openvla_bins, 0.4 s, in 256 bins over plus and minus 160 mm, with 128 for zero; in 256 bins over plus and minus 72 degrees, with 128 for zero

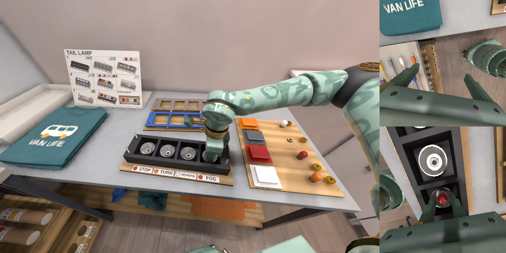R 76 100 466, 0 70 72, 14 -71 69, 34. L -505 103 248, 0 70 72, 89 33 -31, 110. Base. Head -14 46. Camera 1243, 0 -70 -72

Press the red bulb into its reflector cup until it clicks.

128 119 119 128 128 128 79 128 128 128 128 128 128 255 128 128 128 128 128
